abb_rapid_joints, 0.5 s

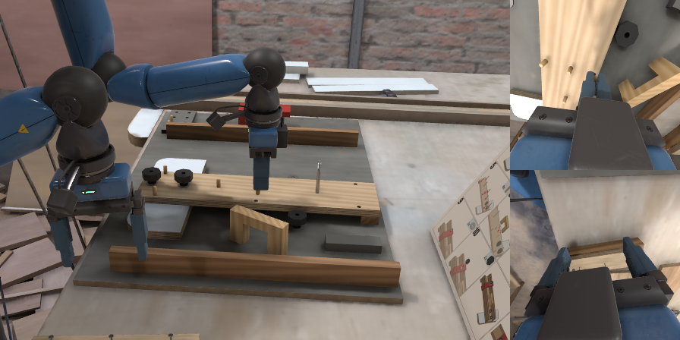R joints -13 -17 133 0 -113 -95, 320 -160 948, 6 1 -100, 95 31 6, 90. L joints -2 5 100 0 -105 17, 464 200 888, 0 0 -100, 25 -97 0, 7. Torso joints 758. Base. Camera 654 -749 1411, -19 87 -46, 98 22 2
T_ROB_R: MoveAbsJ [-13.1,-16.5,132.8,-0.1,-112.8,-95.0], vmax, fine, tool0;
T_ROB_R: g_MoveTo 90.3;
T_ROB_L: MoveAbsJ [-2.4,4.9,100.3,0.0,-105.3,16.9], vmax, fine, tool0;
T_ROB_L: g_MoveTo 6.6;
Set_torso [757.6];
Set_base [0.0,0.0,0.0];

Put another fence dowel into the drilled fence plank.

T_ROB_L: MoveAbsJ [-2.4,4.2,98.1,0.0,-102.5,16.9], vmax, fine, tool0;
T_ROB_L: g_MoveTo 0.0;
Set_base [0.0,0.1,0.0];
